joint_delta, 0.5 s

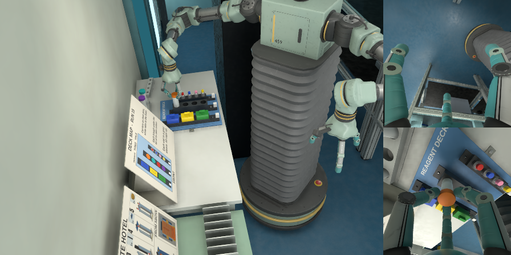R joints 47 74 -58 109 107 -101 -75, 399 -436 131, 1 1 -100, -75 66 -1, 30, tips 0 -24 146, 19 11 146, -20 11 147. L joints 84 65 -75 105 -133 124 -93, 455 382 271, 0 0 -100, 0 -100 0, 142, tips 0 82 147, 71 -41 147, -71 -41 147. Torso joints 511. Base. Camera 1297 593 1136, -51 -53 -67, -65 75 -11

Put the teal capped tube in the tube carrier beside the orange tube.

R536513508495550456502509t500496500i503502500m496503500 B500500500
